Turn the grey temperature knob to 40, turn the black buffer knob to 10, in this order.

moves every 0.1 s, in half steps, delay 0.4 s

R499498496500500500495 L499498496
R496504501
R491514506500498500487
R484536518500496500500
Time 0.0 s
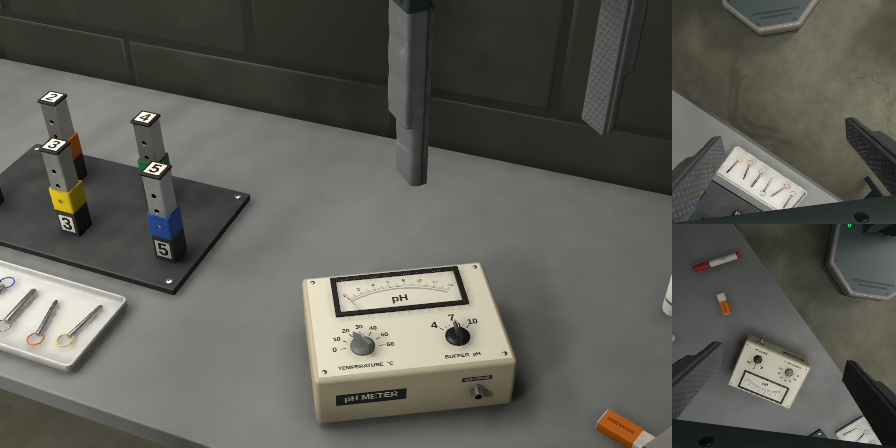C539 R525584370500600500408500461128e580540310 L398593362500600500408500462128e333561321

R474560530500494500484
R465584543500490500500
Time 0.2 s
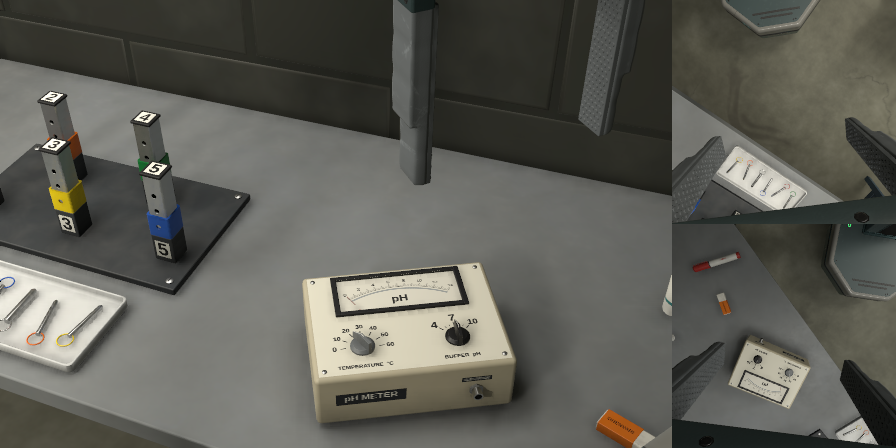C539 R525584370500600500408500461123e580540310 L398593362500600500408500462128e333561321

R459600552502490500483
R456608557502488500500
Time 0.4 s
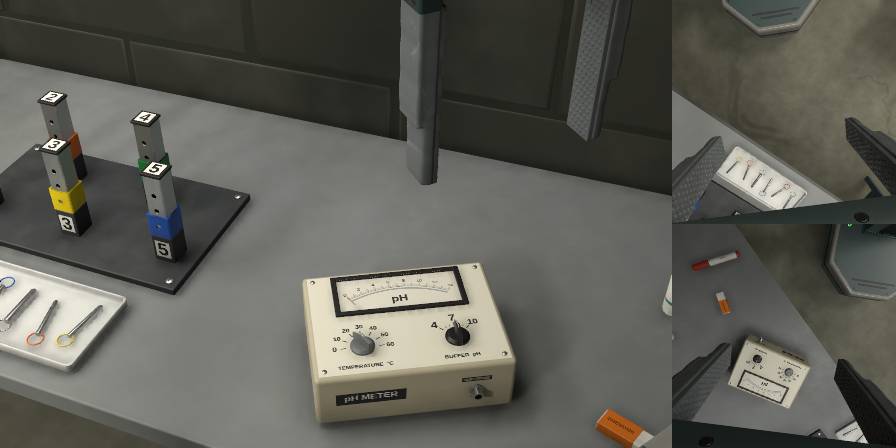C539 R524585371500600500408500461110e580540310 L398593362500600500408500462128e333561321

R456612557502488502484
R456614557502488502500
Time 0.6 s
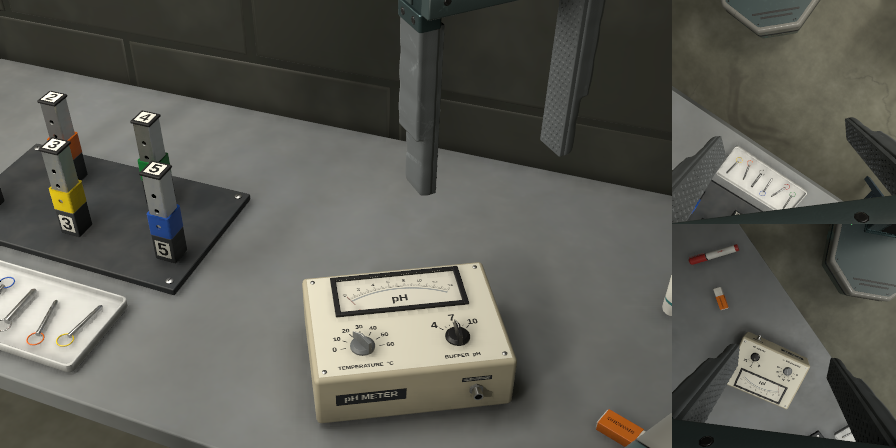C539 R522591374500600499409500459094e579540313 L398593362500600500408500462128e333561321

R457616555502488502484
R457616555502488502500
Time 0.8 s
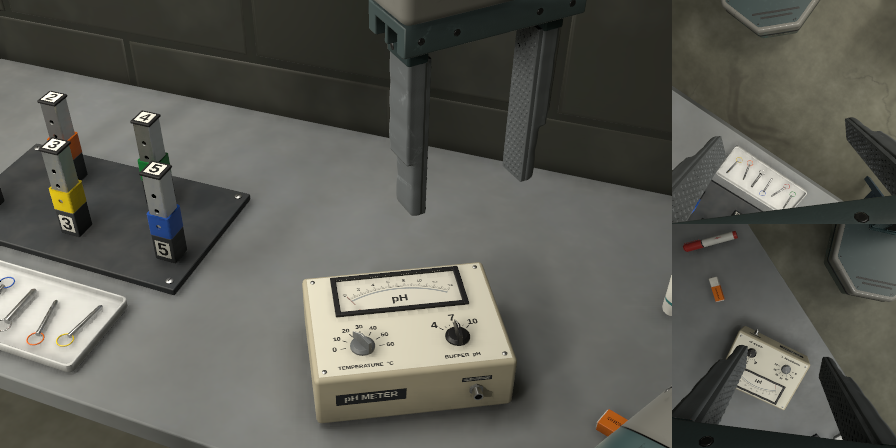C539 R519597377500600499410500457077e578541317 L398593362500600500408500462128e333561321

R459616554502488502500
R459618552502486502500
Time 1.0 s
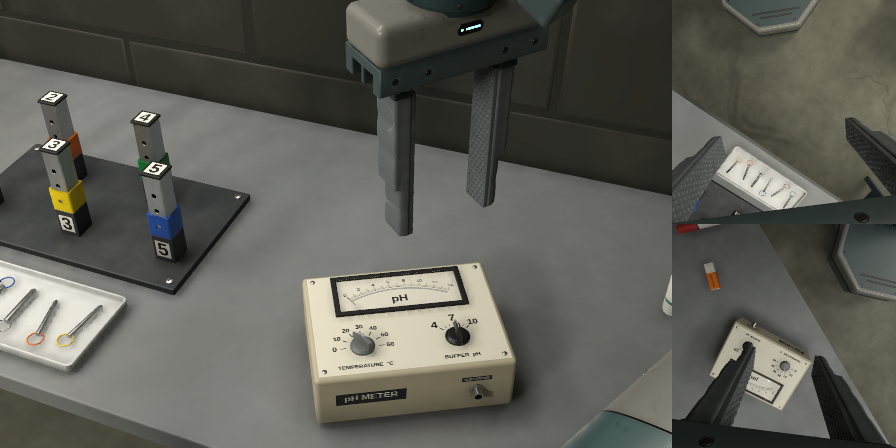C539 R515609383500600499412500453061e576542323 L398593362500600500408500462128e333561321

R460620550502486502500
R465616545502488502500
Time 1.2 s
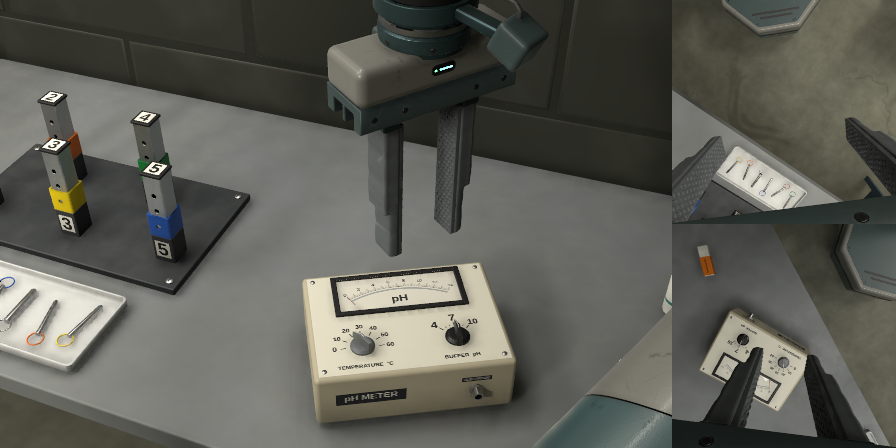C539 R511619388501600499413500450045e574544329 L398593362500600500408500462128e333561321

R471608537502490502500
R479586527502492502500
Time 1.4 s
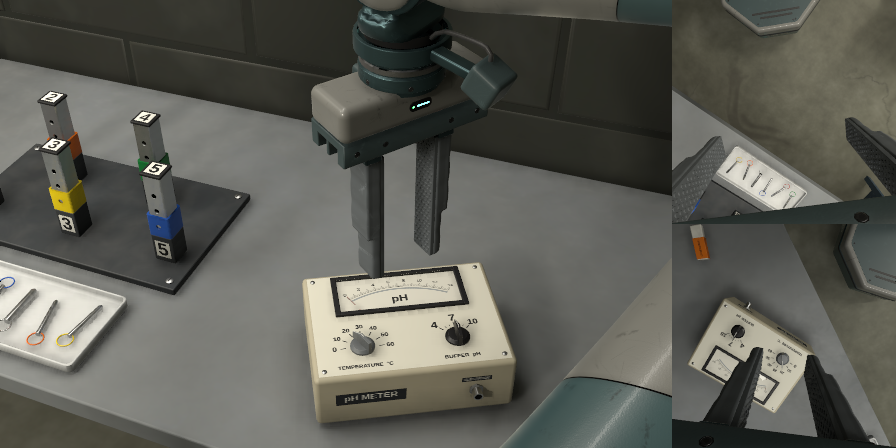C539 R508628393501600499415500447045e570545335 L398593362500600500408500462128e333561321

R485562516502494502500
R492536508 L499498496
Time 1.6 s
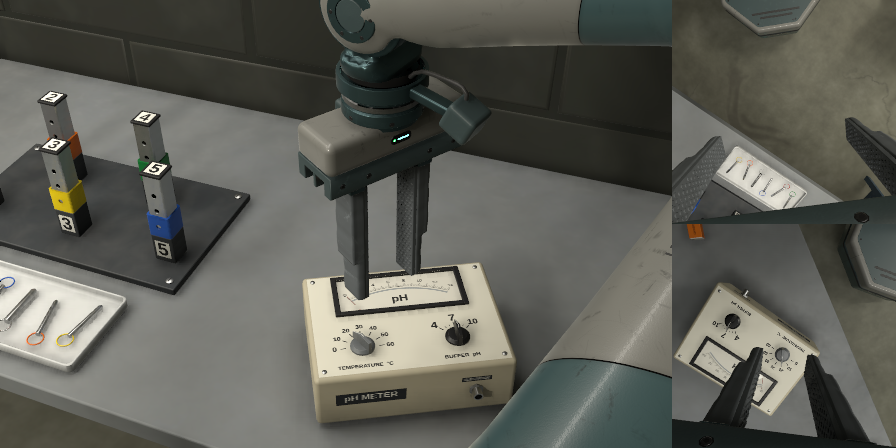C539 R505639397501600499417500444045e567547341 L398593362500600500408500462128e333561321

hold
hold
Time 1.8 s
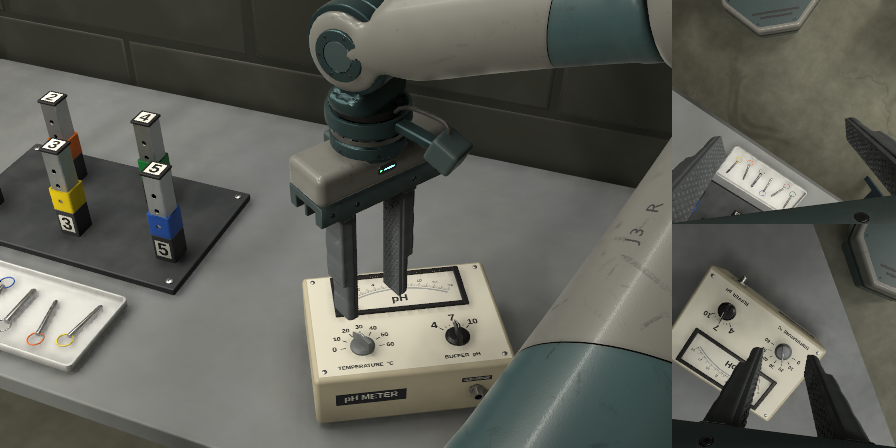C539 R502648400500600499419500442045e563549347 L398593362500600500408500462128e333561321

hold
hold
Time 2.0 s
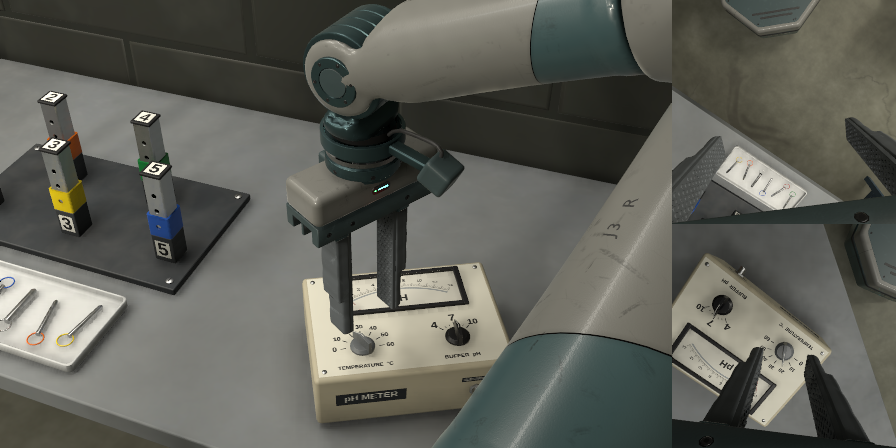C539 R501653402500600499420500440045e561551350 L398593362500600500408500462128e333561321

hold
hold
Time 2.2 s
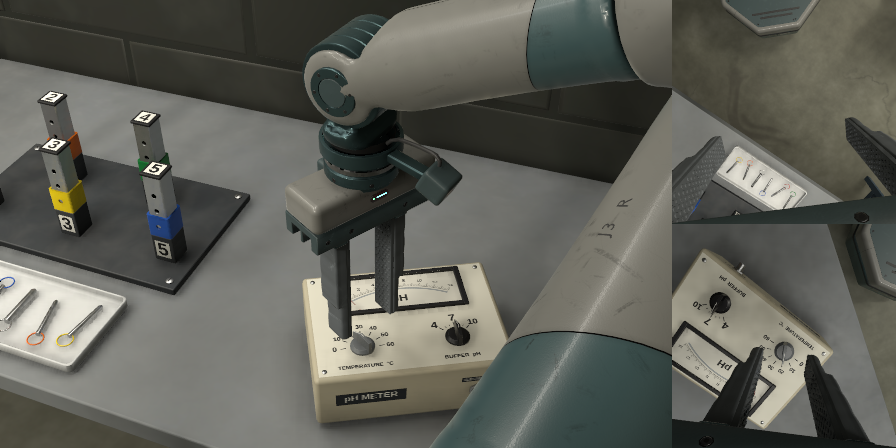C539 R501654402500600500420500440045e560551351 L398593362500600500408500462128e333561321

R497494497
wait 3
R499500496500500500489
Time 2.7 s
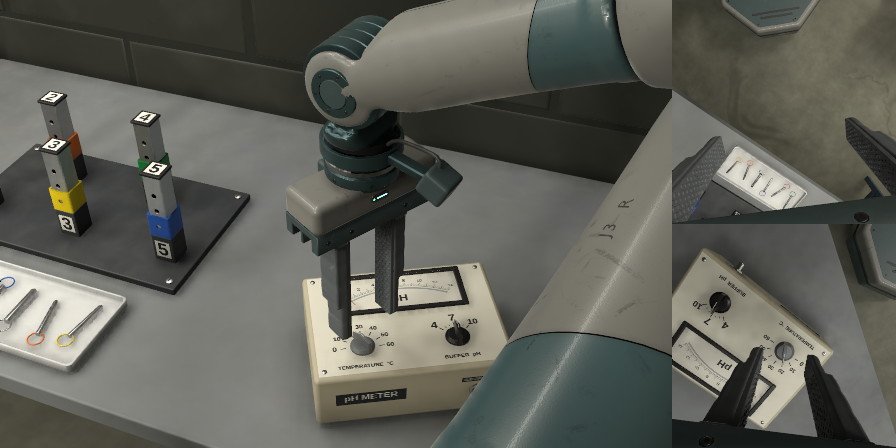C539 R501654402500600500420500440045e560552351 L398593362500600500408500462128e333561321

R500510498
R500524498500500500487
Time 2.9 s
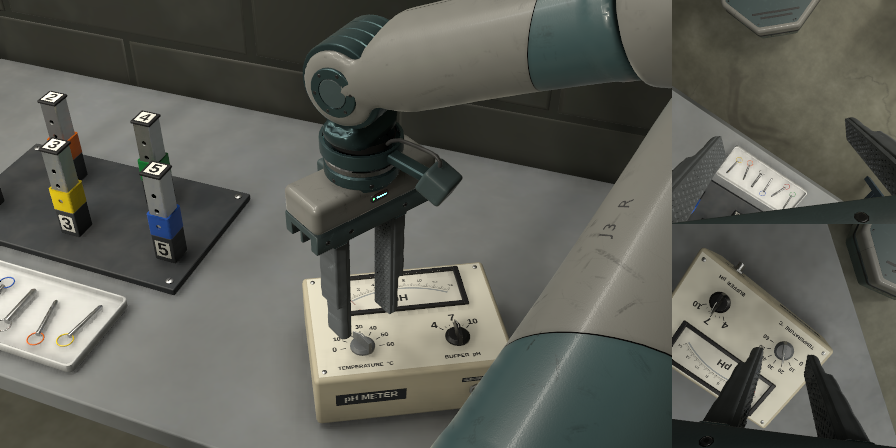C539 R501654402500600500420500440045e560551351 L398593362500600500408500462128e333561321

R500534498
R500538498
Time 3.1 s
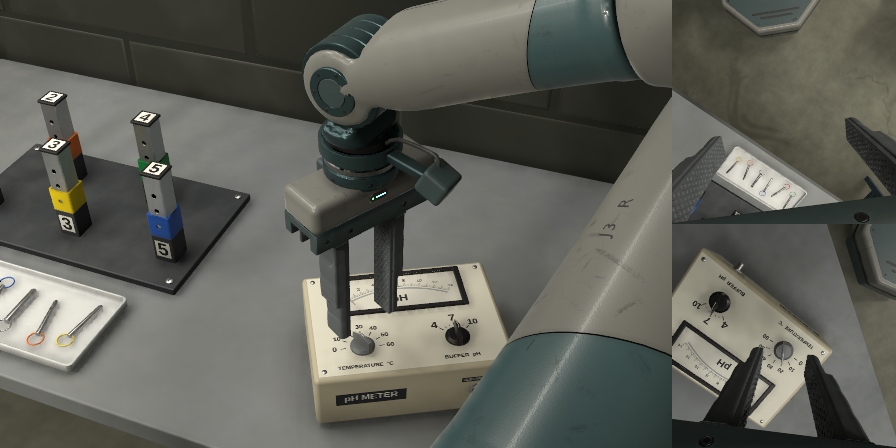C539 R501654402500600500420500440045e560551351 L398593362500600500408500462128e333561321

R500532498
R500522498
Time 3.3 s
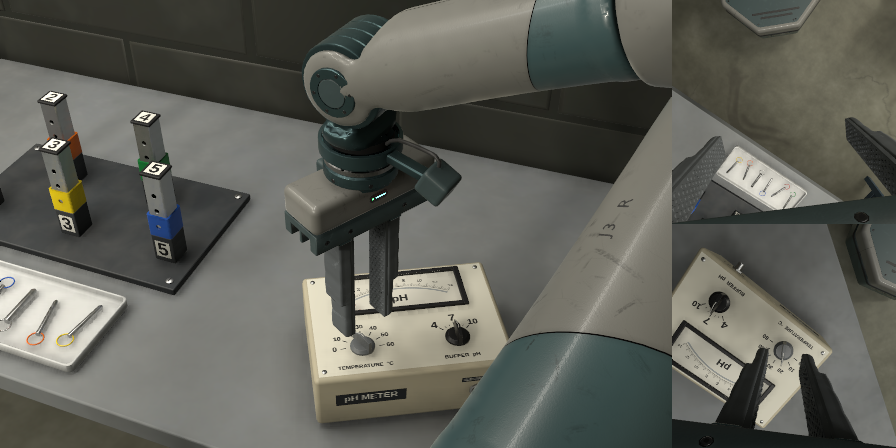C539 R501655402500600500420500440034e560552351 L398593362500600500408500462128e333561321

hold
R499502496
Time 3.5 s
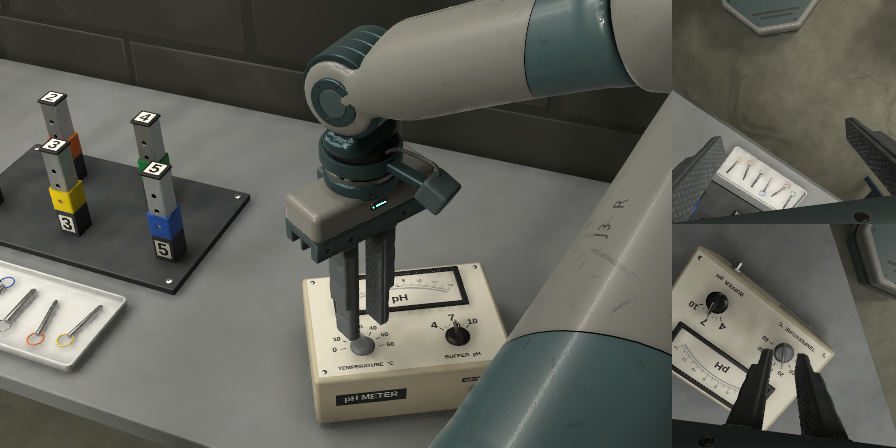C539 R501657402500600500420500440024e560553352 L398593362500600500408500462128e333561321

R499500496
R499498496500500500476
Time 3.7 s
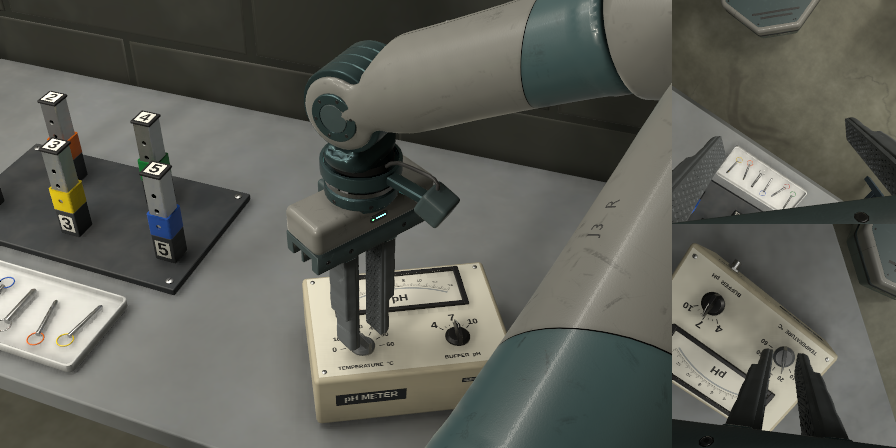C539 R501660402500600500420500440024e559554354 L398593362500600500408500462128e333561321

hold
R500498498
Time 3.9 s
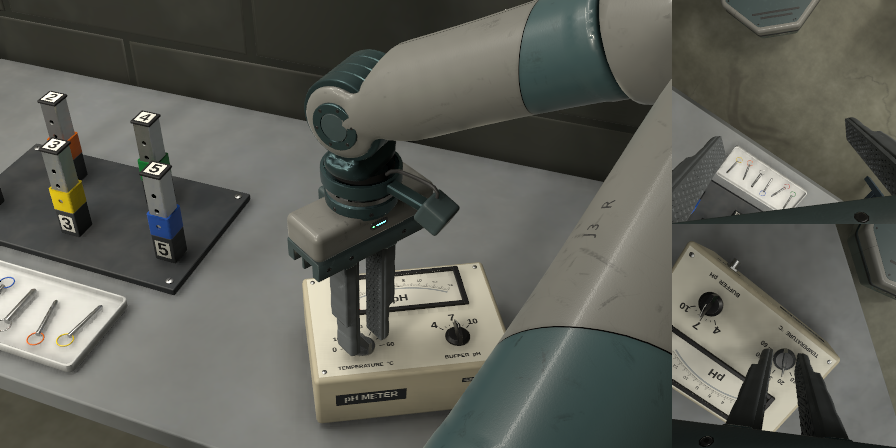C539 R501662402500600500420500440024e559554354 L398593362500600500408500462128e333561321

hold
hold
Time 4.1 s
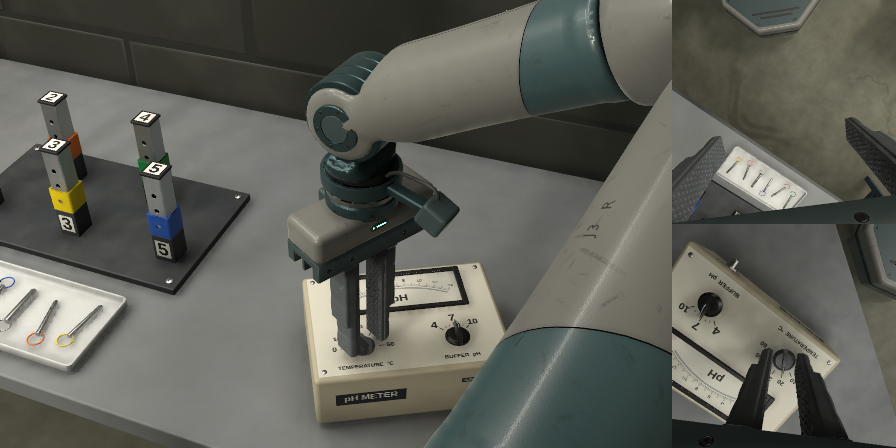C539 R501662402500600500420500440024e559554354 L398593362500600500408500462128e333561321

hold
R500498498502524500500
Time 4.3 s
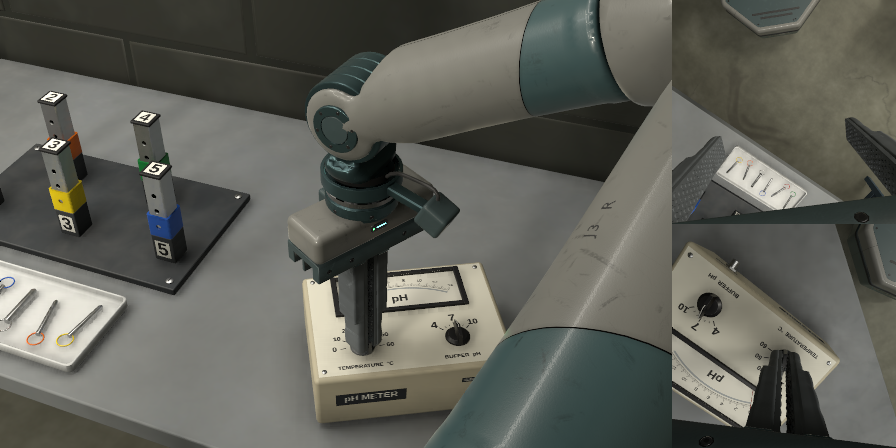C539 R501662402500600500420500440004e559554354 L398593362500600500408500462128e333561321

R500498498502550500500
R500498498500582500500
R500498498500602500500
R500498498500614500500
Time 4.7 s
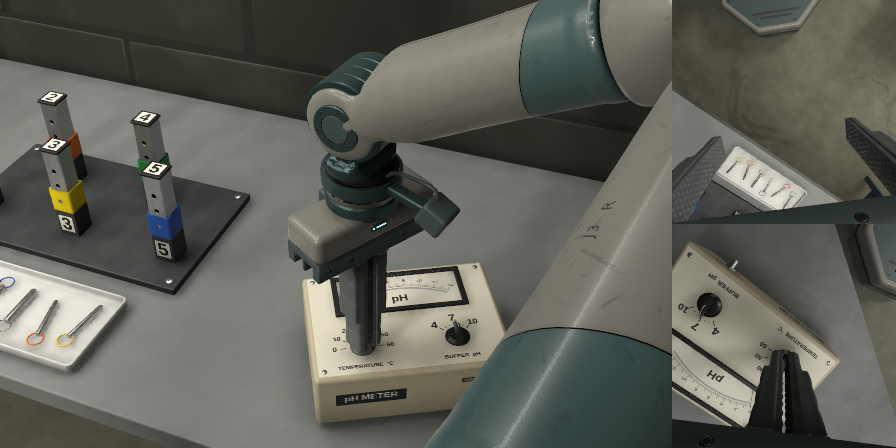C539 R501662402500600500420500440004e559554354 L398593362500600500408500462128e333561321

R500498498500616500500
R502498498500598500500
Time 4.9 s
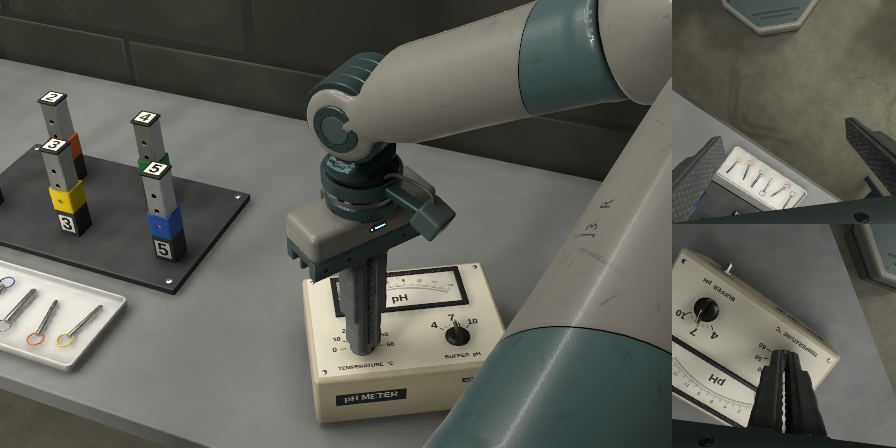C539 R501662402500600500416500445004e559554354 L398593362500600500408500462128e333561321

R502498500500572498500
R502498500500542498500
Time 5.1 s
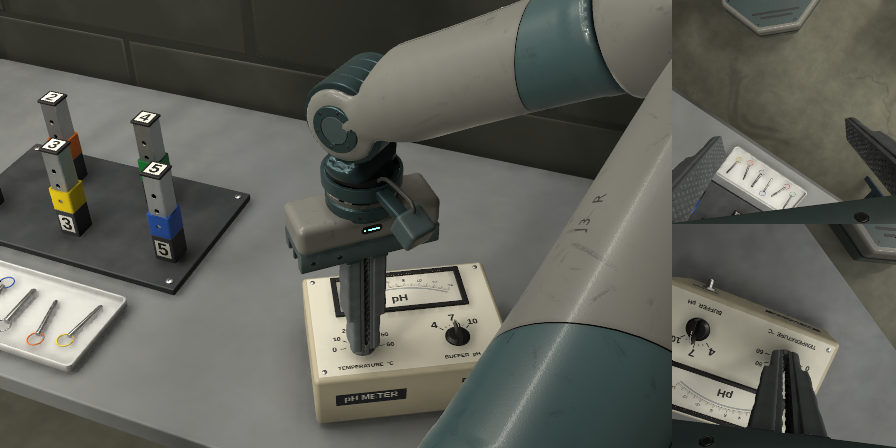C539 R501662402500600500403500474004e558552354 L398593362500600500408500462128e333561321

hold
hold
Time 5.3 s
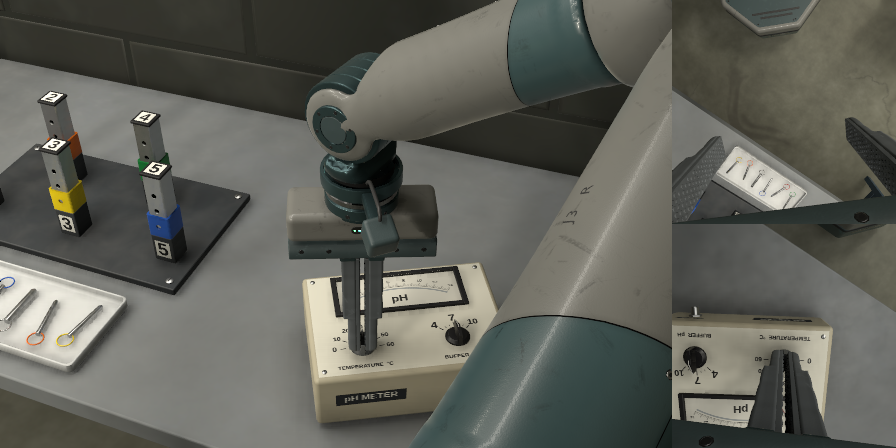C539 R501662402499600500400499507004e556549354 L398593362500600500408500462128e333561321

hold
hold
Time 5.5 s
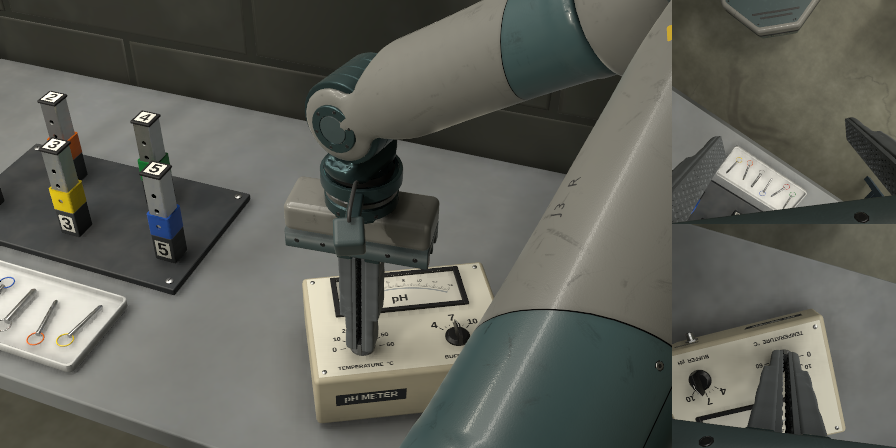C539 R501662402499600500405499531004e554547354 L398593362500600500408500462128e333561321

R500498498500500500500
hold
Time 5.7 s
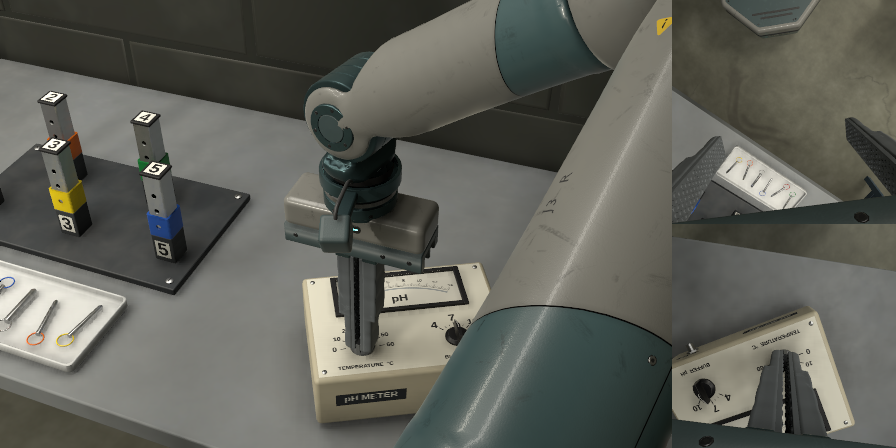C539 R501662402500600499408500539004e553547354 L398593362500600500408500462128e333561321

hold
hold
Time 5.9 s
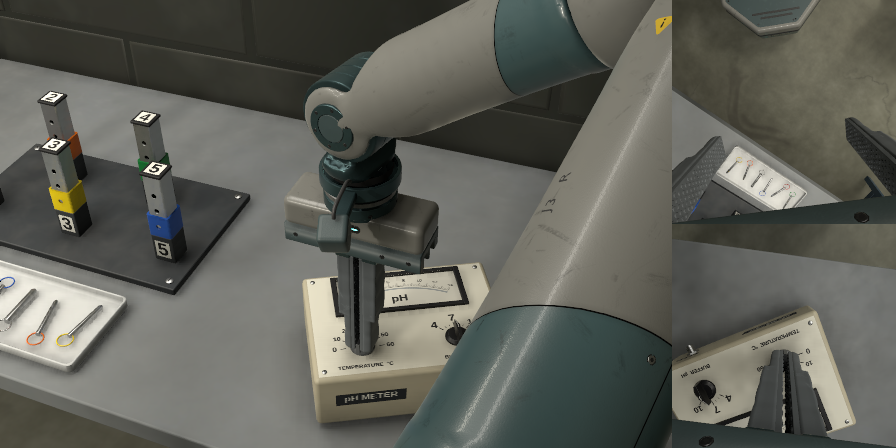C539 R501662402500600499408500540004e553547354 L398593362500600500408500462128e333561321

R500498498500500500500
hold
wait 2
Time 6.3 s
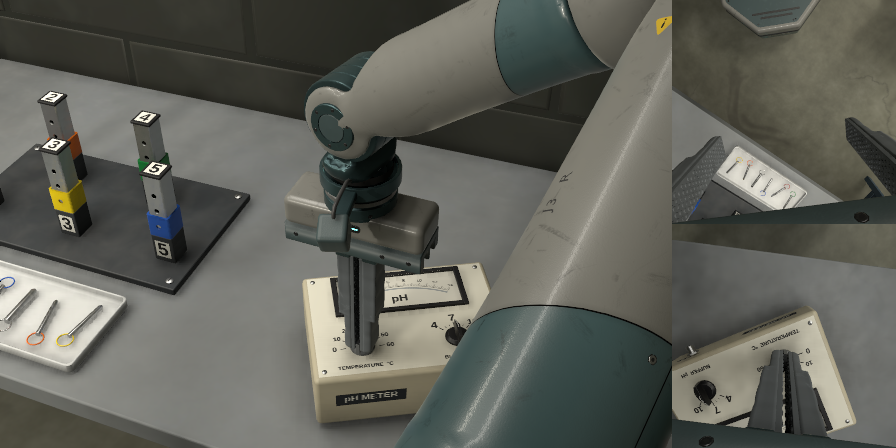C539 R501662402499600499409500540004e553547354 L398593362500600500408500462128e333561321

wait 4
R500498498500500500528
hold
hold
hold
R499496496
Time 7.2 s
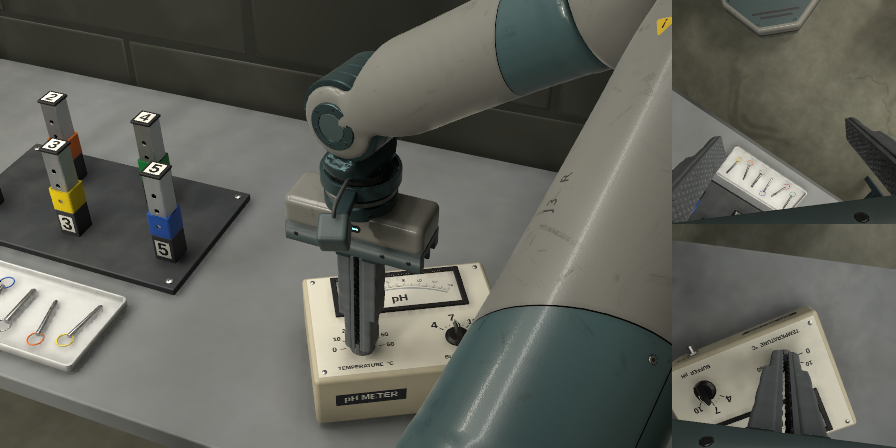C539 R501662402499600499409500540004e553547354 L398593362500600500408500462128e333561321

R501486496502500500500
R505474497502496500500
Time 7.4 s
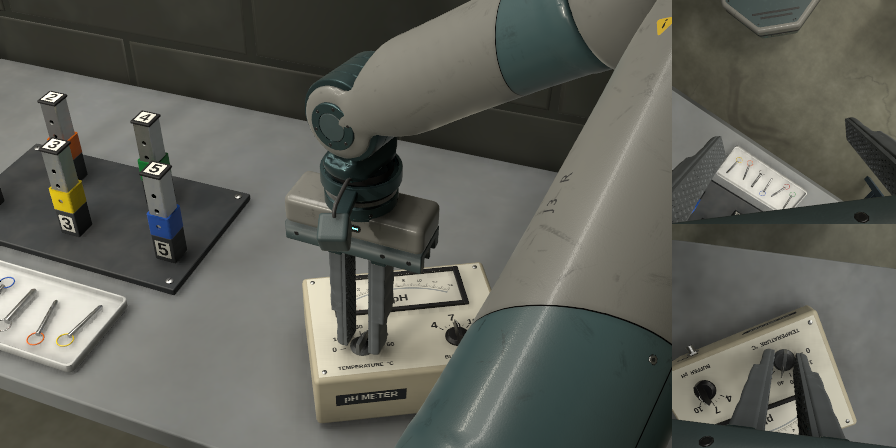C539 R501662402499600499409500540021e553547354 L398593362500600500408500462128e333561321

R516460500502486500500
R529452502502474500500
R548458504502464498500
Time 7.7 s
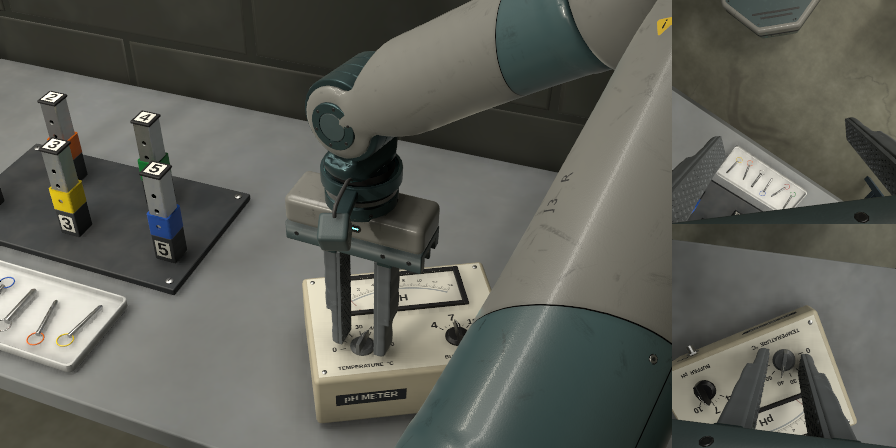C539 R501662402499600499409500540032e553547354 L398593362500600500408500462128e333561321

R560472503500458498500
R569488505500456498500
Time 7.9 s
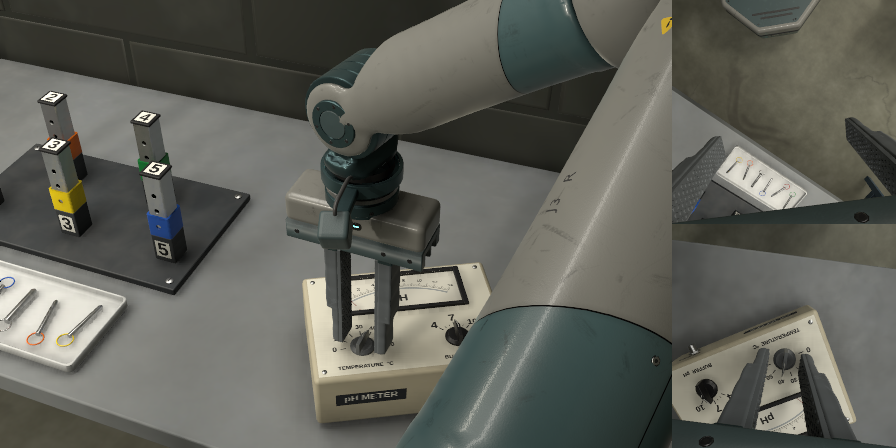C539 R501661402499600500408500540032e554546353 L398593362500600500408500462128e333561321

R571500506500456500500
R571506506500458500500
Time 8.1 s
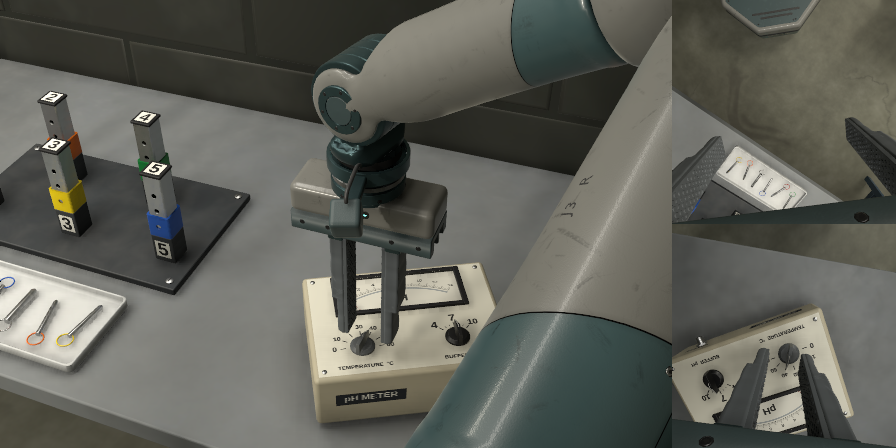C539 R503657402499600500406500534032e556546351 L398593362500600500408500462128e333561321

R568510503500460498500
R556508502500468498500
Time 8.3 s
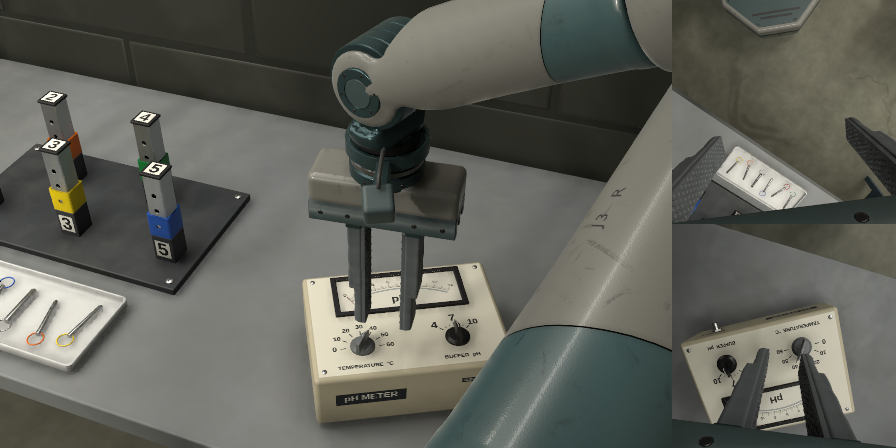C539 R508655403500600500403500523032e561547348 L398593362500600500408500462128e333561321

R541506501502476498500
hold
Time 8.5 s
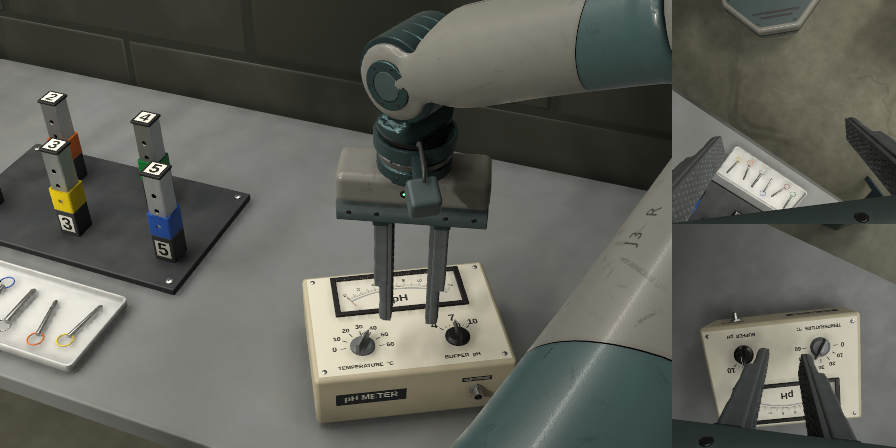C539 R514654404500600500401500511032e566551345 L398593362500600500408500462128e333561321

hold
R502498498500498500500
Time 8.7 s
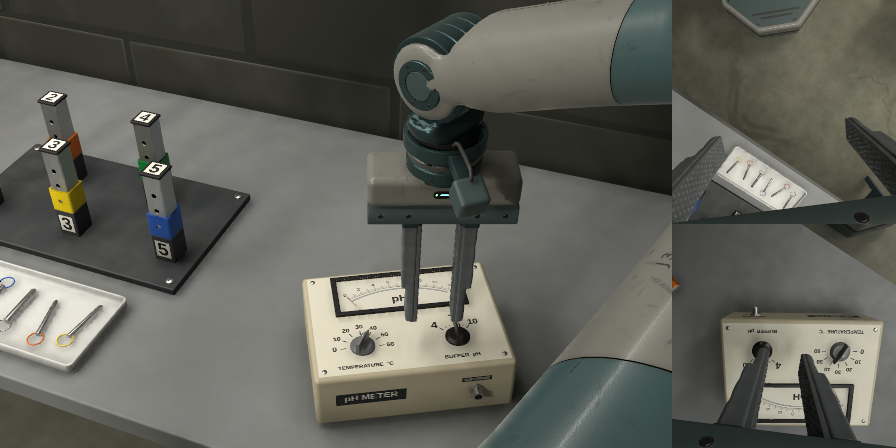C539 R520655404499600500400499499032e570555343 L398593362500600500408500462128e333561321

hold
hold
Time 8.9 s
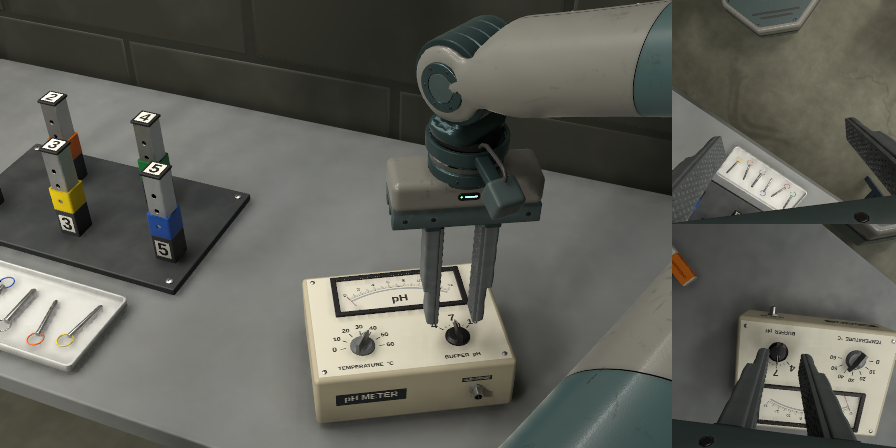C539 R524656405500600500400500491032e573557342 L398593362500600500408500462128e333561321

hold
R500512498500500498493
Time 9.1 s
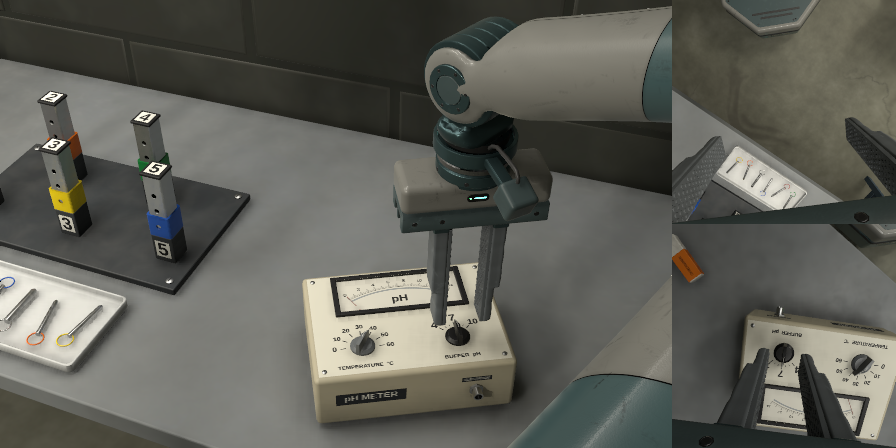C539 R525656405500600500401500488032e573558341 L398593362500600500408500462128e333561321

R500526500
R500534500500502500500
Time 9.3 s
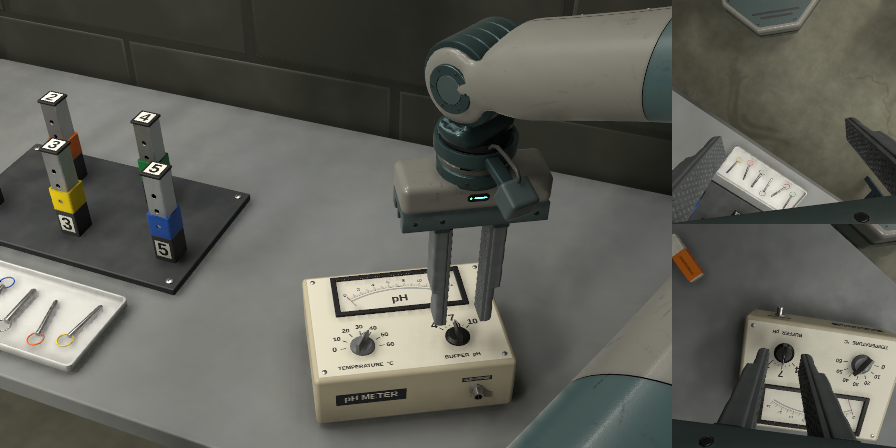C539 R525656405500600500401500488032e574558341 L398593362500600500408500462128e333561321

R500528500
R500516498
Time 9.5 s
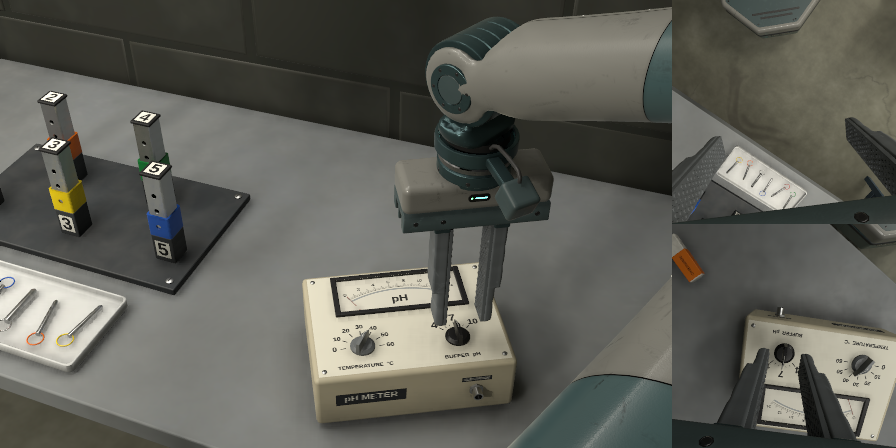C539 R525656405500600500401500488032e574558341 L398593362500600500408500462128e333561321

hold
hold
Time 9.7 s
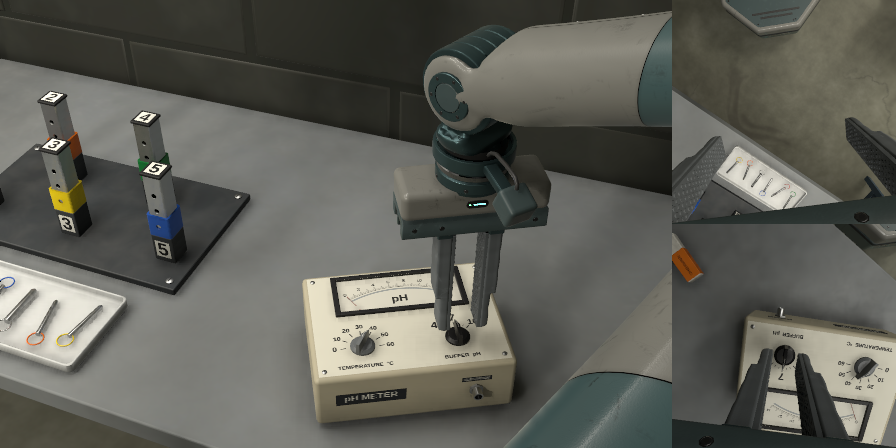C539 R525659405500600500401500488025e573558342 L398593362500600500408500462128e333561321

R499498496502500500475
hold
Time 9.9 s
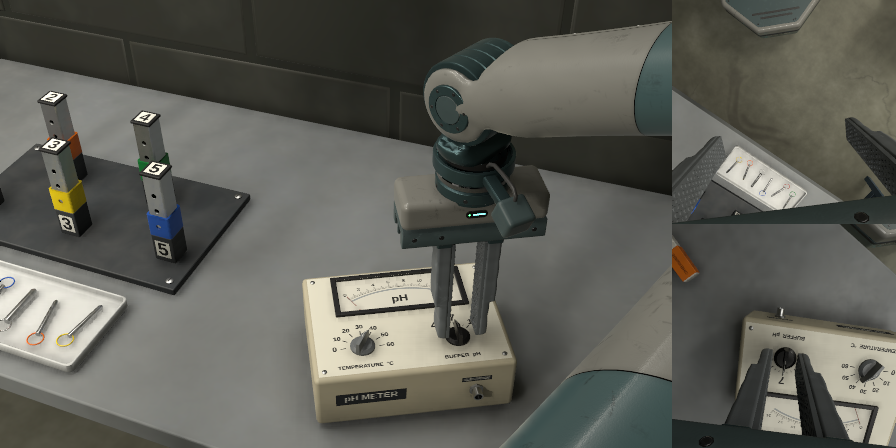C539 R525661405500600499401500488025e573559343 L398593362500600500408500462128e333561321

hold
hold
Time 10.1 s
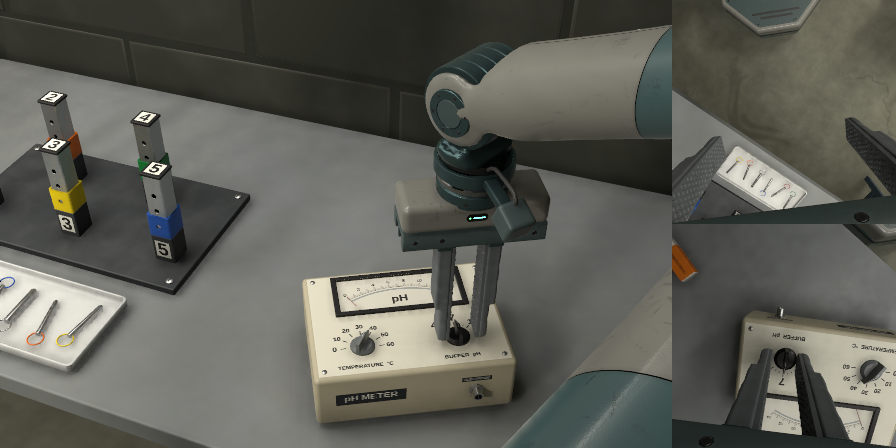C539 R525662405500600500401500489025e573560343 L398593362500600500408500462128e333561321

hold
hold
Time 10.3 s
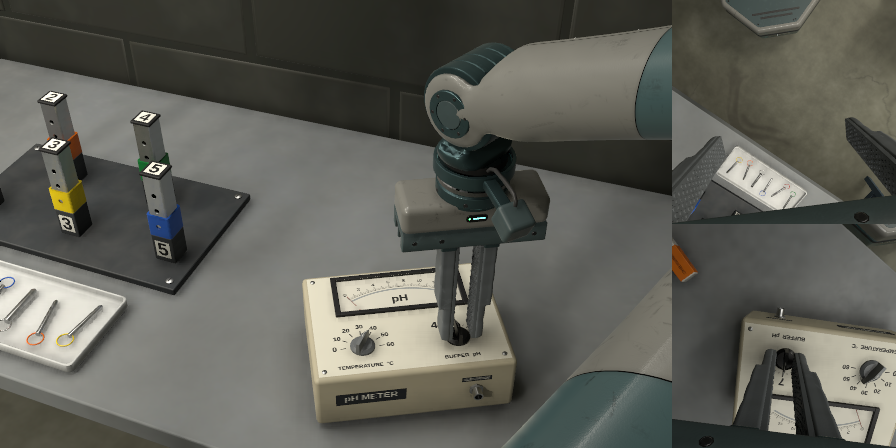C539 R525662405500600500401500489018e573560343 L398593362500600500408500462128e333561321

R502498498500518500500
R502498498500538500500
R502498498500562500500
R502498498500576498500
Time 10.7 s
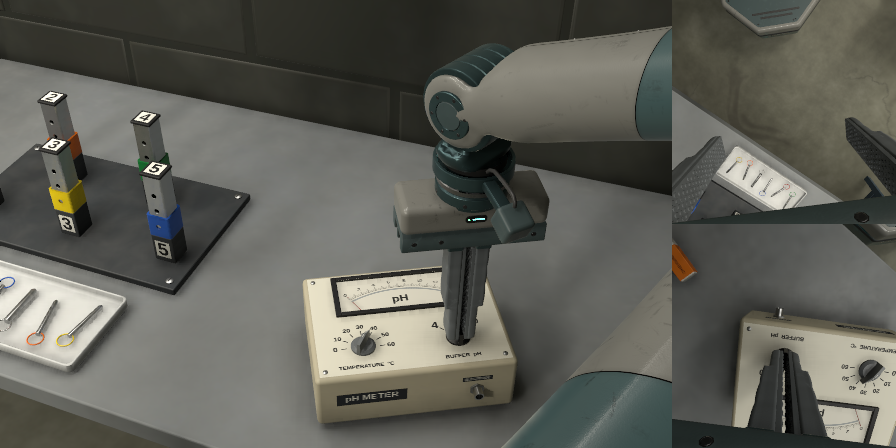C539 R525662405500600500401500489004e573560343 L398593362500600500408500462128e333561321

R500498498500586498500
R499498496500586498500
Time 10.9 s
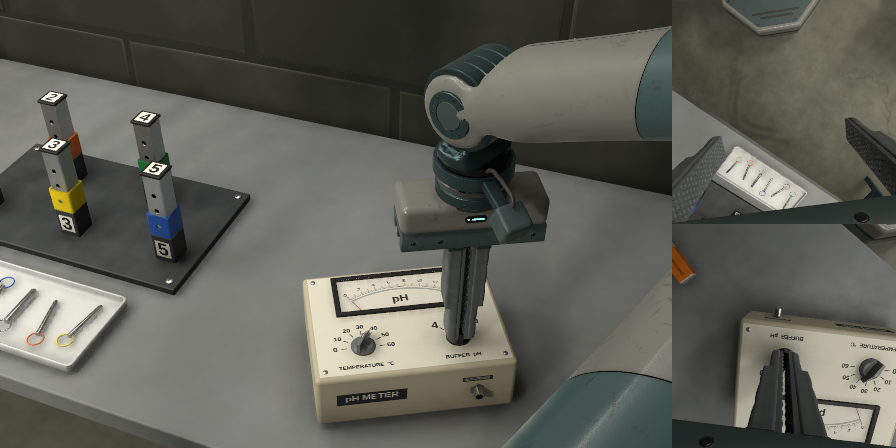C539 R525662405500600500400500490004e573560343 L398593362500600500408500462128e333561321

R501498496500574500500
R501498496500554500500
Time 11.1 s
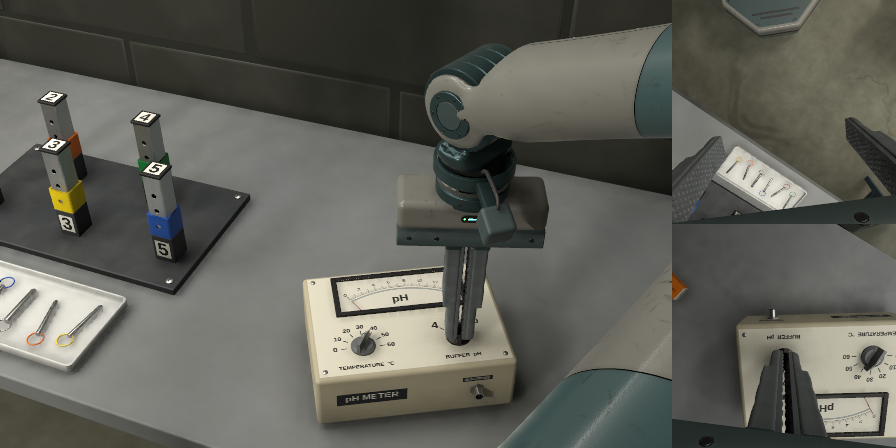C539 R525662405499600500401499511004e573559343 L398593362500600500408500462128e333561321

R501498496500532500500
hold
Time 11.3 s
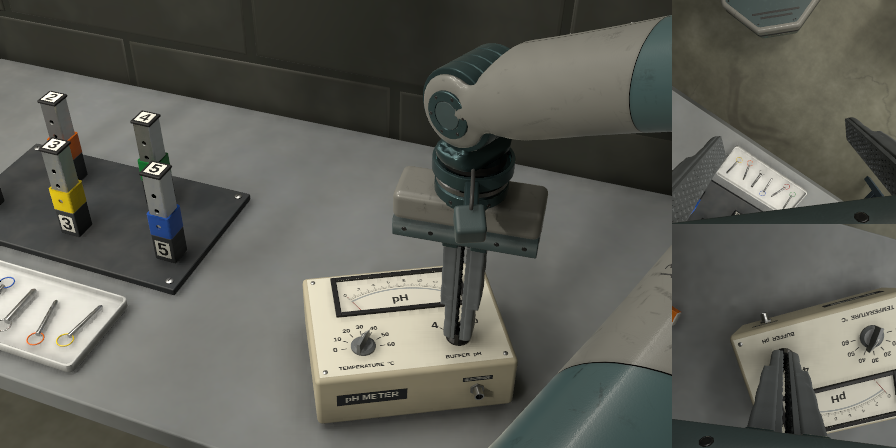C539 R525662405500600500406500535004e571557344 L398593362500600500408500462128e333561321

hold
hold
